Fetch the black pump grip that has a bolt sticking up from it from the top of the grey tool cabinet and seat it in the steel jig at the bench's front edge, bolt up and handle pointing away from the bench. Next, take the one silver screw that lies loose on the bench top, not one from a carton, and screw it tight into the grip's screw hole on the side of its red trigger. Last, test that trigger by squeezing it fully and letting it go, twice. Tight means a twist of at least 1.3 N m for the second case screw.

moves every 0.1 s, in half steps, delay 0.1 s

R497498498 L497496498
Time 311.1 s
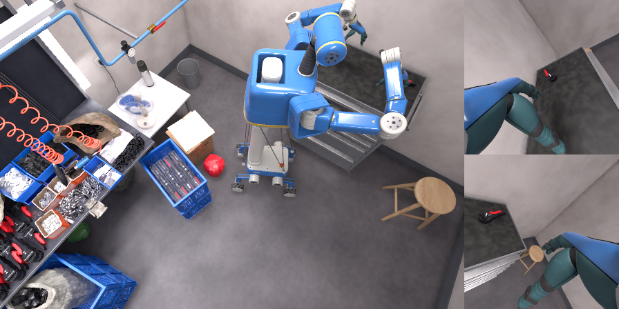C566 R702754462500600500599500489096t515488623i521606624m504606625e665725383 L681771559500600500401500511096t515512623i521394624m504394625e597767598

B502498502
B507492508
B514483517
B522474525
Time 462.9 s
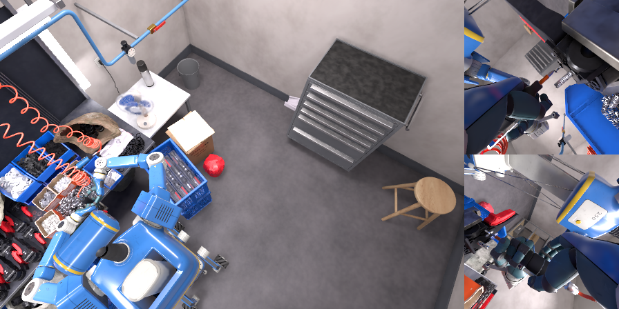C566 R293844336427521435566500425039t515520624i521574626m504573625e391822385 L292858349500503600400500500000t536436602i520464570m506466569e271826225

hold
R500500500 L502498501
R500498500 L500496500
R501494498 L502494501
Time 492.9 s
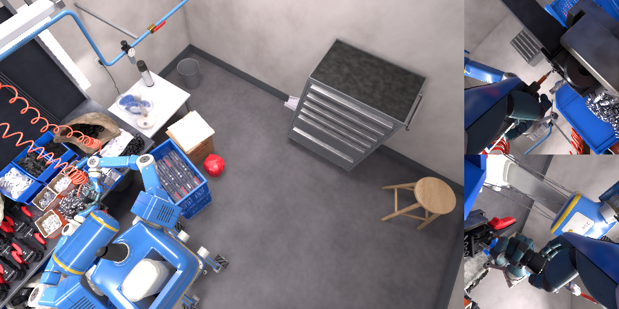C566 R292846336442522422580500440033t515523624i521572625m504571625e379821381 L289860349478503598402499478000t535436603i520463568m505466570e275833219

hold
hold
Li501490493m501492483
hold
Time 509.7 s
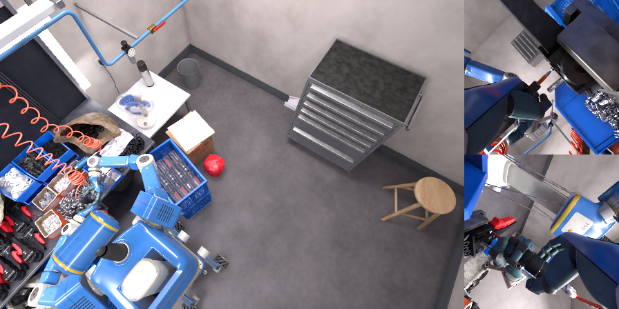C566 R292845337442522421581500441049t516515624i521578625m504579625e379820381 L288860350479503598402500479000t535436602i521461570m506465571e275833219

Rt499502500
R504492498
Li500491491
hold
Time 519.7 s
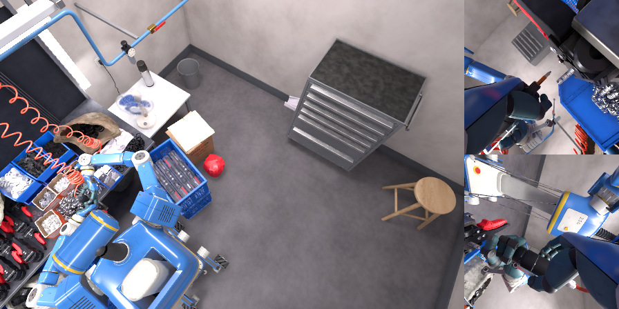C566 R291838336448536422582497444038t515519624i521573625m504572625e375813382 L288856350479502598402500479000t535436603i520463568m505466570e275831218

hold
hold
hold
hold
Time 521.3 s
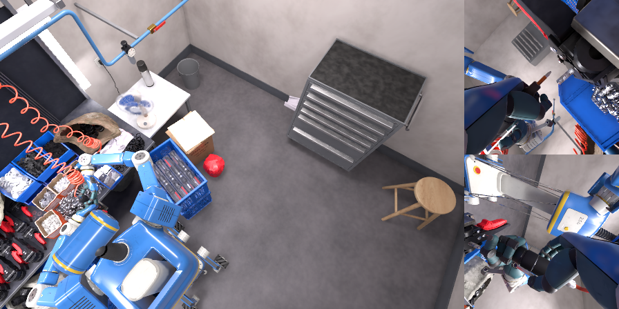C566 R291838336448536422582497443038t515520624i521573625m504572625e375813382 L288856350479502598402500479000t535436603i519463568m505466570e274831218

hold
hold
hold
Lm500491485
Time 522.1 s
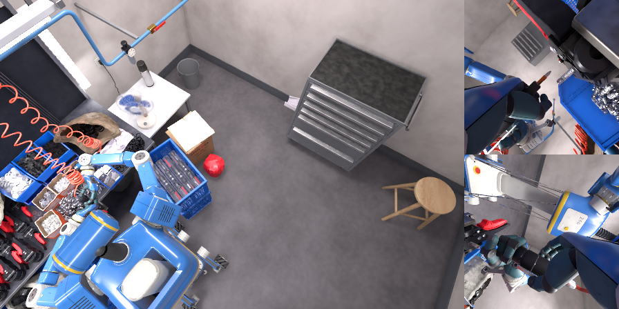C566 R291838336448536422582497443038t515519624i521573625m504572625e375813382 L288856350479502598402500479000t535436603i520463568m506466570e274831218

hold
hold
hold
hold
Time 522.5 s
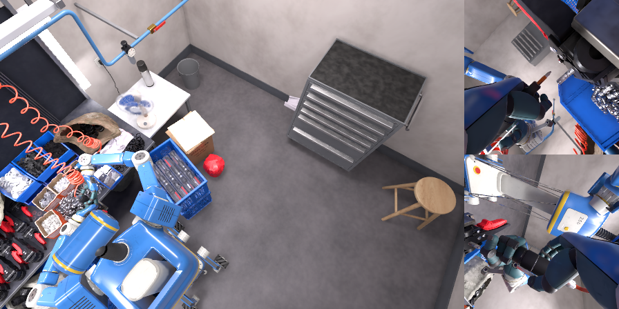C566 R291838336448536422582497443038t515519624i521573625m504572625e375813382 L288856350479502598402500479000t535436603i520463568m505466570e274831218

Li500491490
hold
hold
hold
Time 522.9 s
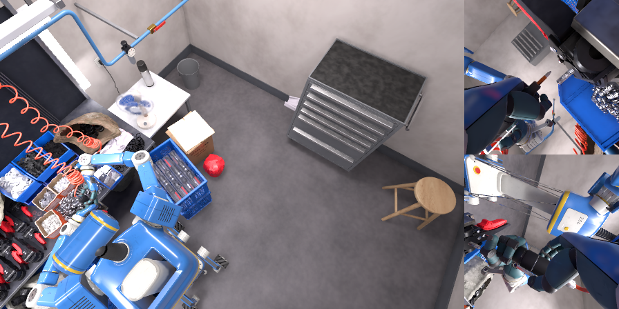C566 R291838336448536422582497443038t515519624i521573625m504572625e375813382 L288856350479502598402500479000t535436603i520463568m505466570e274831218

hold
hold
hold
Lm500491485
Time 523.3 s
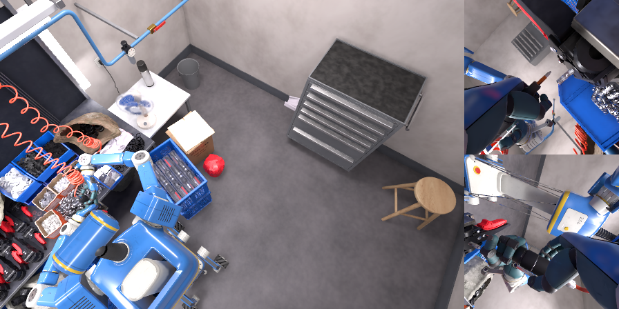C566 R291838336448536422582497443038t515519624i521573625m504572625e375813382 L288856350479502598402500479000t535436603i520463568m505466570e274831218

hold
hold
Rt500520496
hold
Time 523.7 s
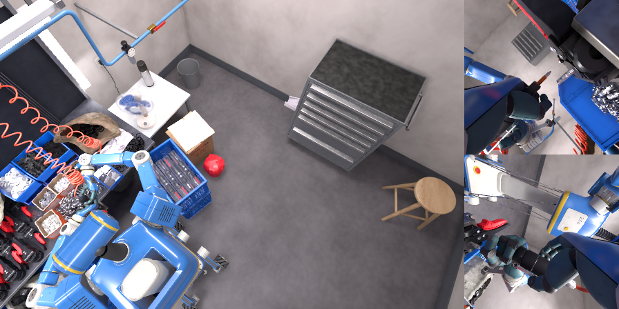C566 R291838336448536422582497443038t515519624i521573625m504572625e375813382 L288856350479502598402500479000t535436603i520463568m505466570e274831218

hold
hold
Li500491491
hold
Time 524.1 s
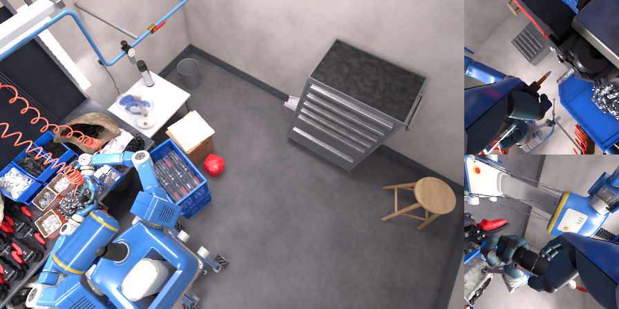C566 R291838336448536422582497443038t515519624i521573625m504572625e375813382 L288856350479502598402500479000t535436603i520463568m505466570e274831218

Li500497497m500496496
Lt499502503i500500504m500497498
Lt498516514i500499528m500496510
Lt492546523i502475552m499475541
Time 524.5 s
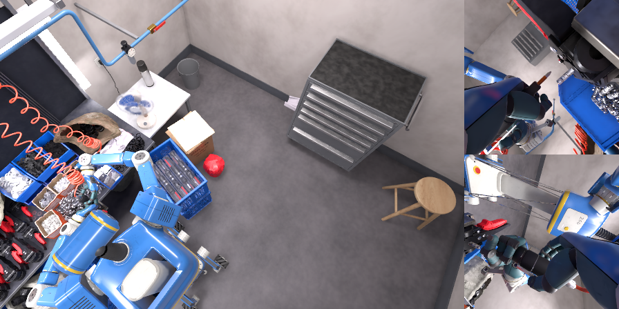C566 R291838336448536422582497443038t515519624i521573625m504572625e375813382 L288856350479502598402500479000t535438605i520464571m505466573e275831218

Lt485563518i504443553m499447551
Li504435530m499438541
Lt488534499i499459506m499456516
Lt492517497i498482497m500474502
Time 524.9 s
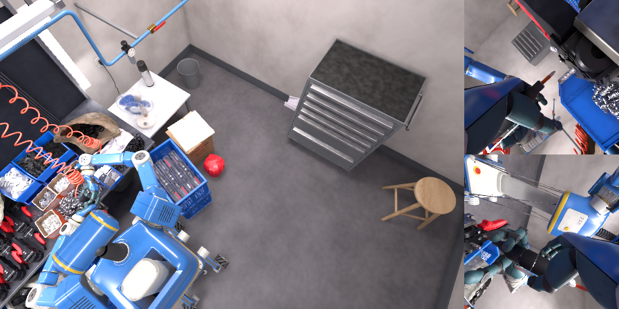C566 R291839336448536422582497443037t515519624i521572625m504571625e375813382 L288856350479502598402500479060t523494627i523415628m504422624e274831218

Lt495511497i498491497m500487499
Lm500491499
R503492499t499522495i500487497m500493498 L503496495t499503499
R504480498498506499500t499523494 L507496472
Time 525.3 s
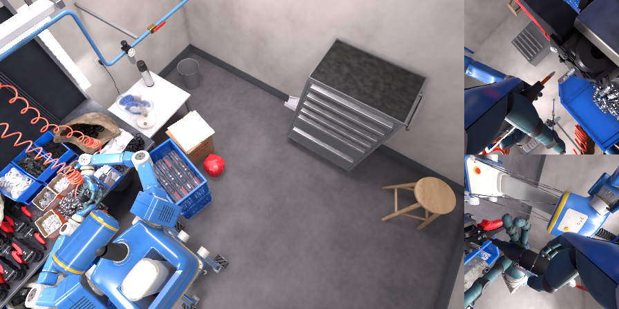C566 R291838336448536422583497444037t515519624i521572625m504571625e375813382 L288856350479502598402500479096t516512623i521398626m504395625e274831218

R505468496499512497500i499486497 L513494447
R506462497499514497500e523482516 L516492433
R506458497499514497500 L518488434
R503460499499514497500 L517490436
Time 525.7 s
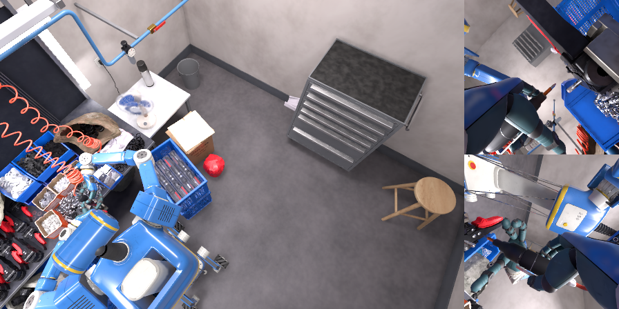C566 R291834336444536425579495438036t516520624i521572625m504571625e378811384 L290855341479503598402500479096t515512623i521398625m504394625e275830209

R496466502499516497500 L514494441t500495501i500503500m500506500
R490472508499522495500 L514494445494498494500t500488501i500509500m500512500
R487476511498526492500 L514492453486494489500t500488501m500512500
R482482515498530492500 L514490457478490487500t500487500i500505498m500512500
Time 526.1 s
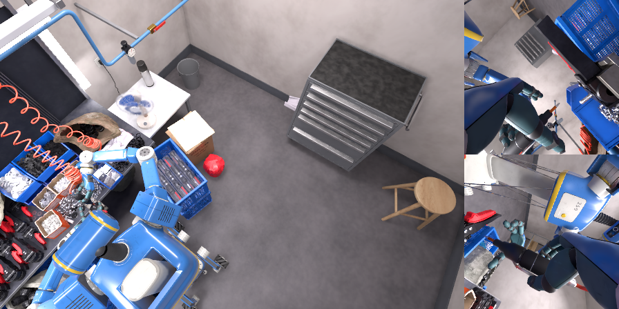C566 R290828337436538433570492429036t516520624i521572625m504571625e383808387 L293854328478505598402501478091t516507624i521403627m504399625e277827197

R477488519498534492500 L514490460474490485500t499488500i500507499m500512500
R473490521498536492500 L513490461473490482500t499488500i500511500m500512500
R471490522498534492500 L513490466472488481500t500495500i500503500m500501500
R469490521498534492500 L511490469471488483500t501488500i500507500m500502500
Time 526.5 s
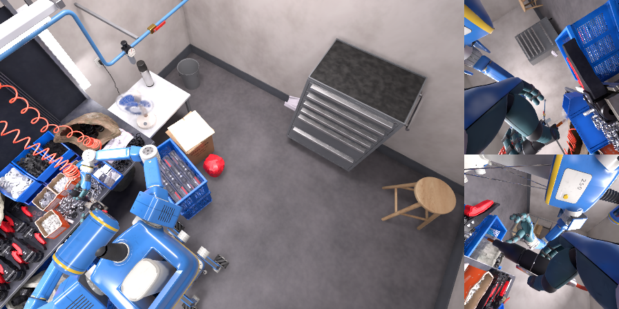C566 R284826342425541449550486415036t516520624i521572625m504571625e387807389 L295854319473524593405507470063t515492624i521413625m504415625e275816190

R468490523498536492500 L511490469471490483500t500499500i500501500m500501500
R467488525498536492500 L509490468472490481500t500491499i500507499m500506499
R464488525498536492500 L511490469472488481500t500503500i500501500m500503500
R459490527498536492500 L512492472471488483500
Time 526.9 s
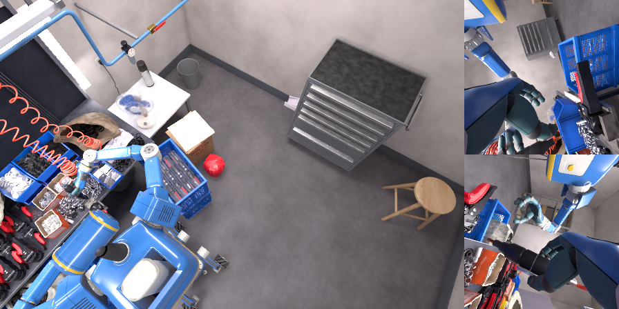C566 R276826348417546468526482405036t516520624i521572625m504571625e389805390 L296853313470547583409512460052t515485624i521418625m504417625e271801189

R458492528496534491500 L512494477471488483500
R458492528497534489500t498522494m501493498 L510496483472488484500t500502500
R455494529499536490500 L512500488471488483500
R455494529498536492500 L513502494472490481500
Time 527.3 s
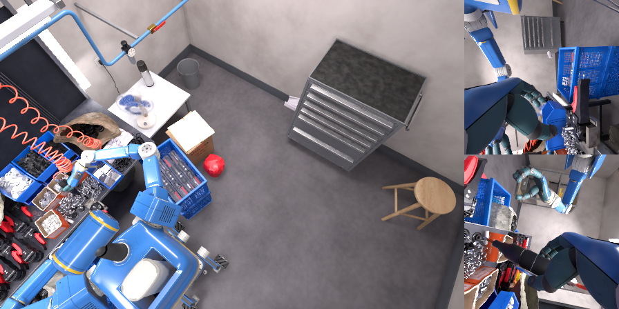C566 R266825355415552489500478402036t515520624i521572625m504571625e387801390 L298853307471567568415514449054t515487624i521419626m504418625e269786193

R455496529498536492500 L515502497472490481500
R456496527499534490500 L514504504471488483500
R455498529499534490500 L514506508471488483500
R447500534499536490500 L513508513471488483500
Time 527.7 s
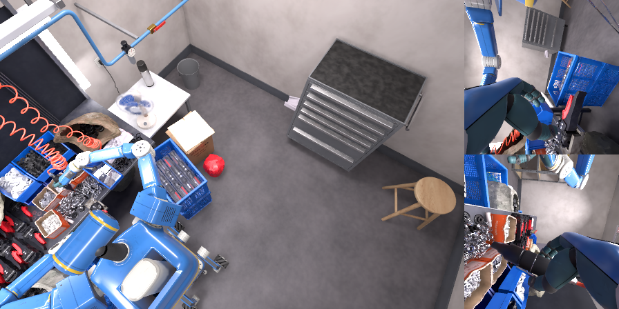C566 R254826363420558512470478407036t515520624i521571625m505571625e379791388 L301856306477585547423513438054t515488624i521419626m504418625e266771208

R440502539499536490500 L516510516471490483500
R433502542496536491500 L516512521471490483500
R432504544496536491500 L516512524473488482500
R432504544499536490500 L518514525473488482500
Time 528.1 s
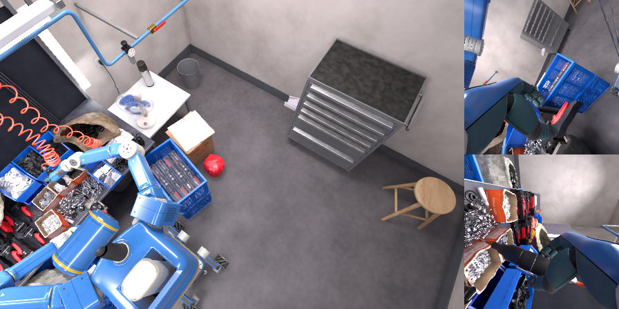C566 R243829371428564528448479417036t514520624i521571625m505571625e369784384 L304859309484594529428509431054t515488624i521419626m504418625e266762222

R436502541499534490500 L518514525471488483500
R447506534498530492500 L517514526471488483500
R463512527497526494500 L514512524474490485500e581438638
R477522519496516495500 L511506513485494491500e559462588
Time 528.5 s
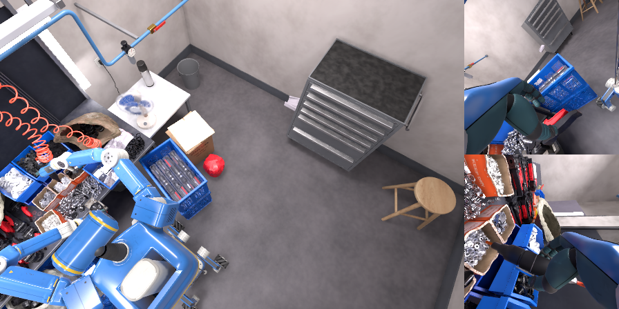C566 R229832381441569542429481432036t514520624i521571625m505571625e353778371 L307863314496600508436503423054t515488624i521419626m504418625e275749248

R486532512493506496500 Le527488537
R496542507491502495500
R502544501492500498500 L502498497500500500500
R504542500492500498500
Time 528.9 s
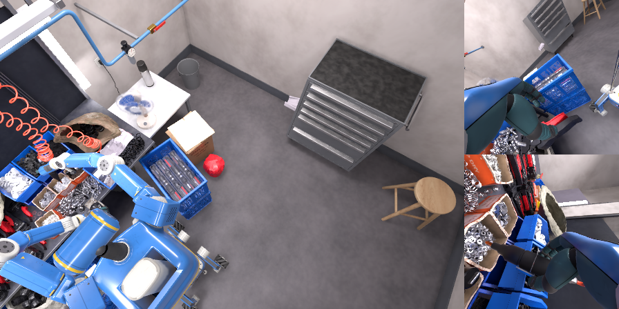C566 R225841385447574542423480439036t514520624i521571625m505571625e346789365 L308864316500600500438500421054t515488624i521419626m504418625e283744259

R506540501492500498500
R504540500492500498500t501523495
R504538500492502498500
R505522499
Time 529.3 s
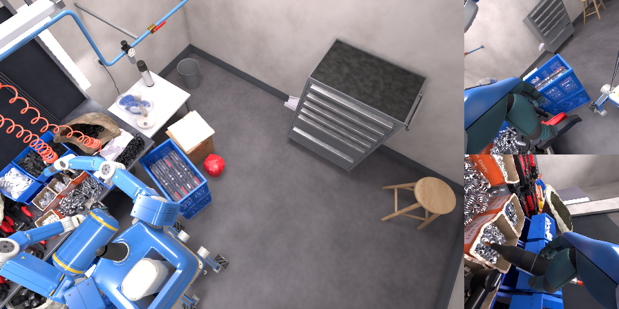C566 R225850385448576538423478440036t514520624i521571625m505571625e345797362 L308864316500600500438500421054t515488624i521419626m504418625e283744259

R506502497498500499500
hold
hold
L504496498
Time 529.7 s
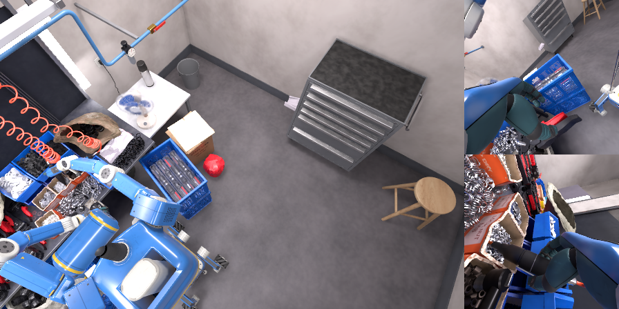C566 R225854386449578537423477441036t515520624i521571625m505571625e343801358 L308864316500600500438500421054t515488624i521419626m504418625e283744259

hold
R508490495
R509490493 L504498498
hold
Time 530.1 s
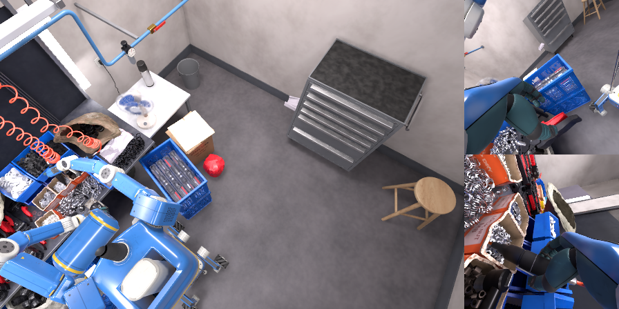C566 R225854386449578537423477441036t515520624i521571625m505571625e343801359 L308864315500600500438500421054t515488624i521419626m504418625e283744259

hold
R506490497
hold
hold
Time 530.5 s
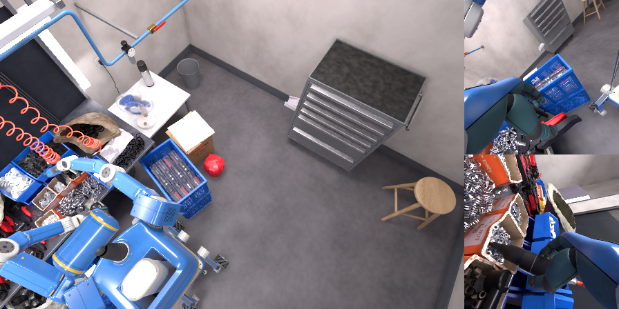C566 R225854385449578537423477441036t515520624i521571625m505571625e344801359 L308864315500600500438500421054t515488624i521419626m504418625e283744259

hold
hold
hold
hold
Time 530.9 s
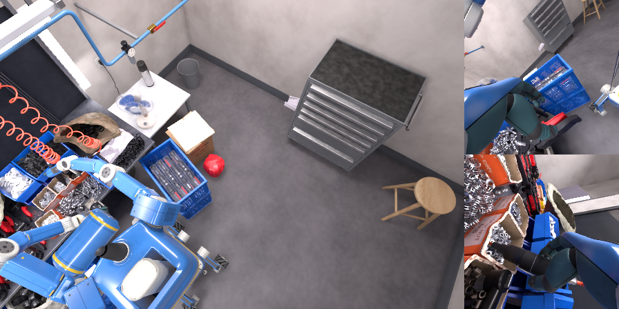C566 R225854385449578537423477441036t515520624i521571625m505571625e344801359 L308864315500600500438500421054t515488624i521419626m504418625e283744259

hold
hold
hold
Rt502523494i500486496
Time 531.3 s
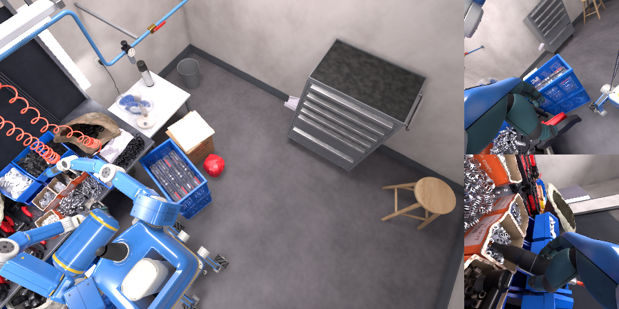C566 R225854385449578537423477441036t515520624i521571625m505571625e344801359 L308864315500600500438500421054t515488624i521419626m504418625e283744259

hold
hold
hold
hold
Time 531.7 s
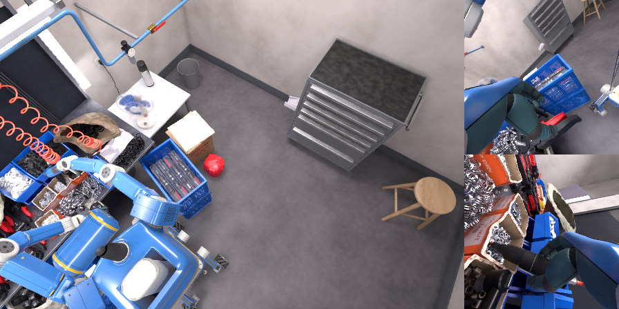C566 R225854385449578537423477441036t515520624i522571625m505571625e344801359 L308864315500600500438500421054t515488624i521419626m504418625e283744259

hold
hold
hold
hold
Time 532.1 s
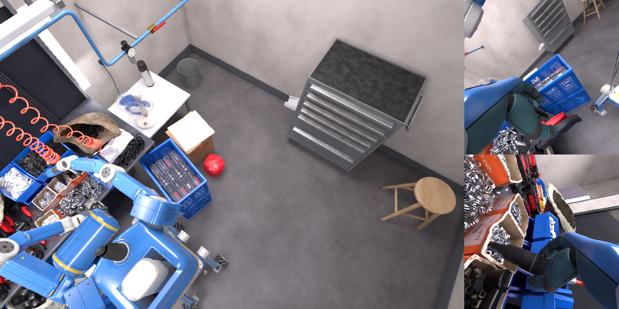C566 R225854385449578537423477441036t515520624i522571625m505571625e344801359 L308864315500600500438500421054t515488624i521419626m504418625e283744259

hold
hold
hold
hold
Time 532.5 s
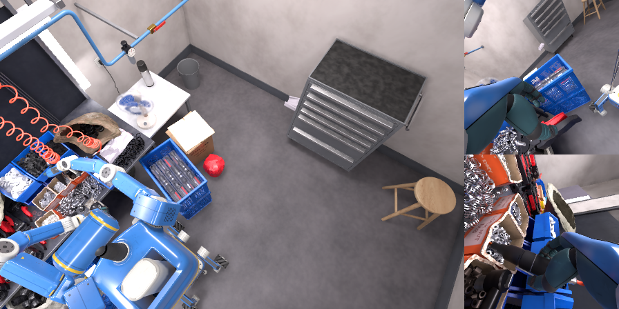C566 R225854385449578537423477441036t515520624i522571625m505571625e344801359 L308864315500600500438500421054t515488624i521419626m504418625e283744259

hold
hold
hold
hold
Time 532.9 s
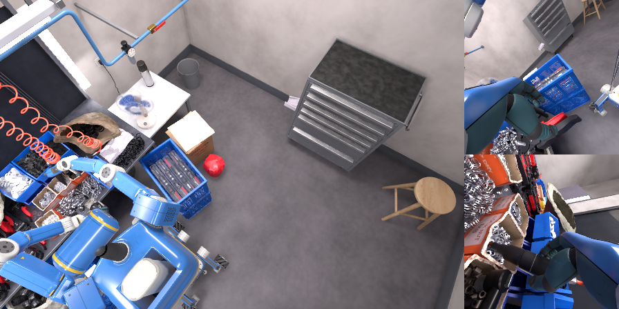C566 R225854385449578537423477441036t515520624i522571625m505571625e344801359 L308864315500600500438500421054t515488624i521419626m504418625e283744259

hold
hold
hold
hold
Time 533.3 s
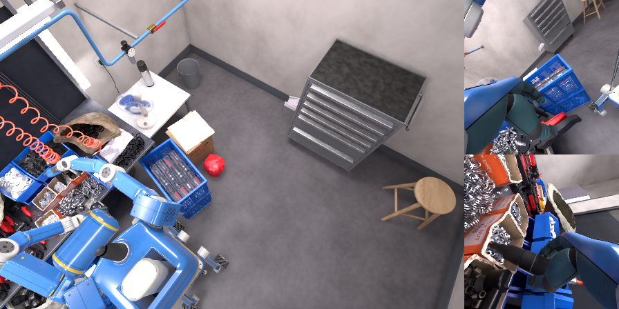C566 R225854385449578537423477441036t515520624i522571625m505571625e344801359 L308864315500600500438500421054t515488624i521419626m504418625e283744259

hold
hold
hold
hold
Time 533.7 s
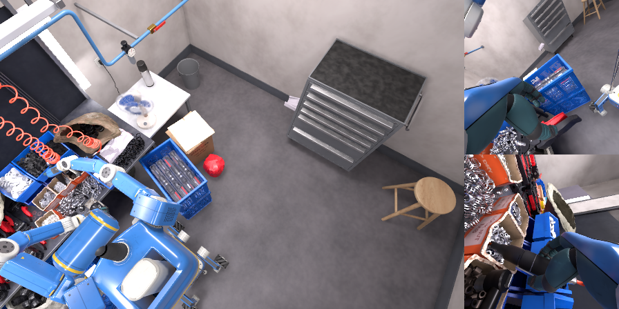C566 R225854385449578537423477441036t515520624i522571625m505571625e344801359 L308864315500600500438500421054t515488624i521419626m504418625e283744259

hold
hold
hold
hold
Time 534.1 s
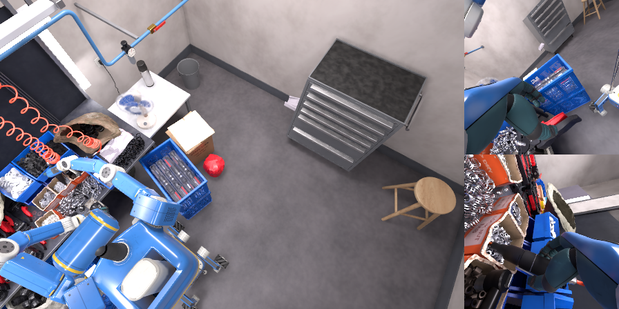C566 R225854385449578537423477441036t515520624i522571625m505571625e344801359 L308864315500600500438500421054t515488624i521419626m504418625e283744259

hold
R508496498493502500500
R512504500486504501500
R513508501481504500500
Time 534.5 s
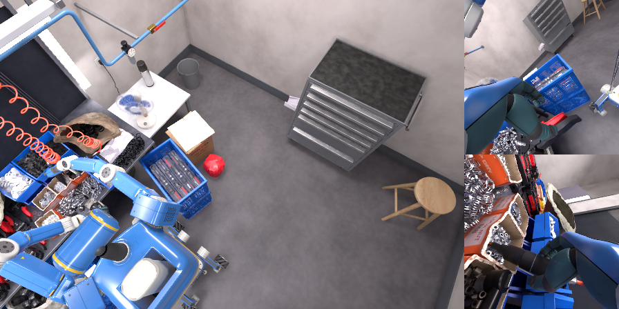C566 R225854385449578536422476442036t515520624i522571625m505571625e344801359 L308864315500600500438500421054t515488624i521419626m504418625e283744259

R513510498482504499500t503523494
R512510495484504500500
R513510494488502500500
hold
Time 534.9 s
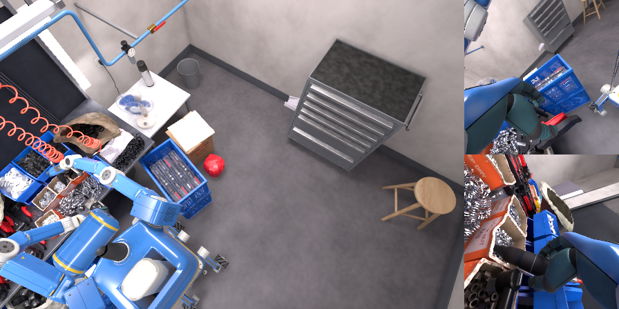C566 R227858386450582527421469448036t514520624i522571625m505571625e342805356 L308864316500600500438500421054t515488624i521419626m504418625e283744259

hold
Rt504523494
hold
hold
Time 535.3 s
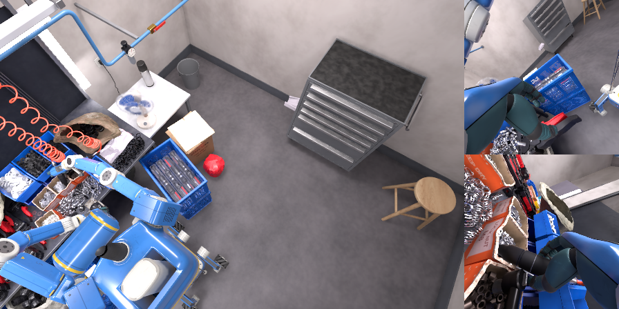C566 R227859386450583525421468448036t515520624i522571625m505571625e342806355 L308864316500600500438500421054t515488624i521419626m504418625e283744259

hold
Rm499494498
R506494497
R506496497 L504502498
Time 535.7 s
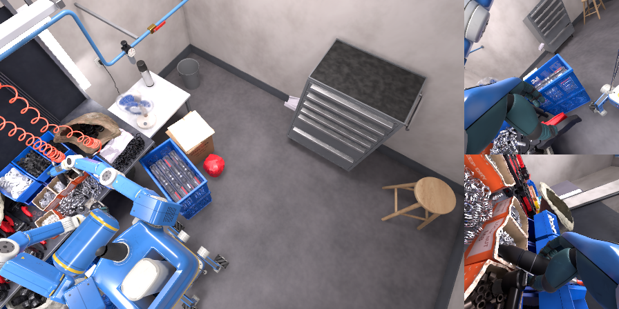C566 R227859386450583525421468448036t516520624i522571625m504571624e342806355 L308864315500600500438500421054t515488624i521419626m504418625e283744259

R506500494e504508505 L504506498e497512501
R506500494e497512498
Re493510491
hold
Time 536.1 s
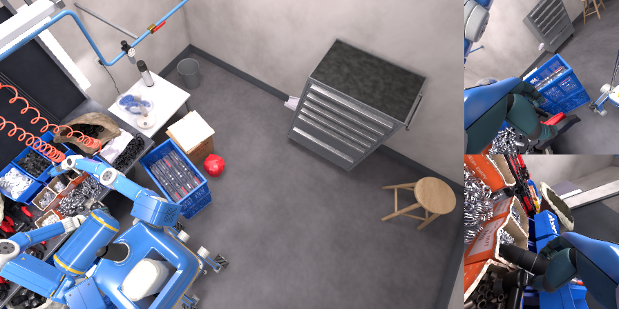C566 R227860386450583525421468448036t515520624i522571625m504571624e341807354 L308865315500600500438500421054t515488624i521419626m504418625e282745258

hold
L501498498
hold
R505500499t503516497i499490498m500495499
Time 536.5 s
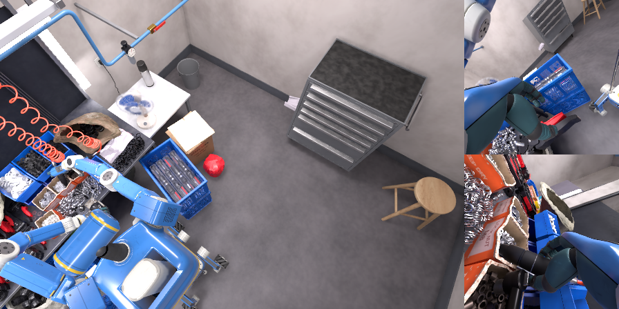C566 R227860386450583525421468448036t515520624i522571625m504571624e341807354 L308865315500600500438500421054t515488624i521419626m504418625e282745258

Rt501505500i500497500m500499500
Rt500498500i500501500m500501500
Rt500497500i500502500m500502500
R505496499
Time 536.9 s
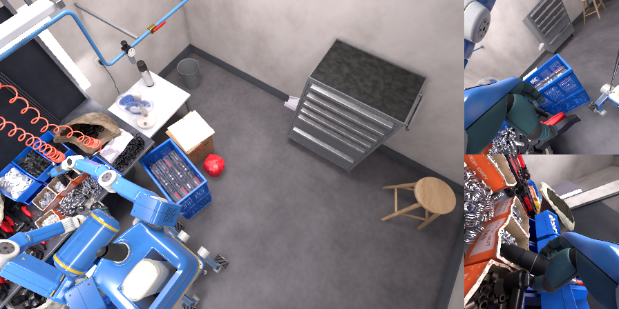C566 R227861386450583525421468448040t514518625i522573625m504573625e340807352 L308865315500600500438500421054t515488624i521419626m504418625e282745258

hold
Rt501498500i500502500m500503500
Rt501497500
hold
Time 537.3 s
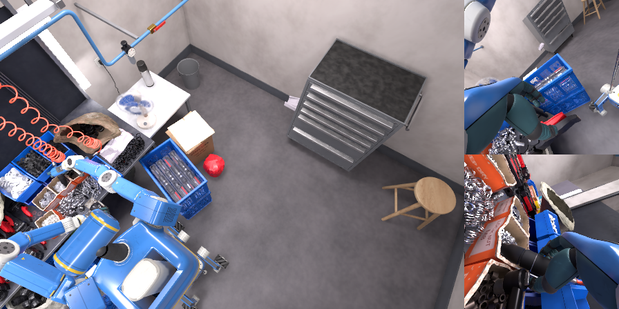C566 R227861386450583525421468448044t515516624i522575625m504575625e340807352 L308865315500600500438500421054t515488624i521419626m504418625e282745258

hold
Rt500497500i500503500m500502500
Rt500498500m500502500
Rt500499500m500502500
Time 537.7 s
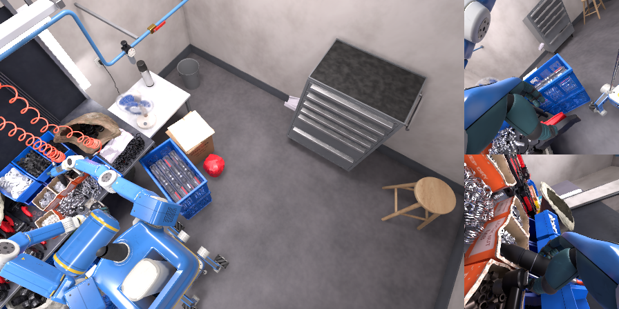C566 R227861386450583525421468448049t515514624i522578625m504578625e340807352 L308865315500600500438500421054t515488624i521419626m504418625e282745258

hold
Rt500501500
Rm501501500
hold
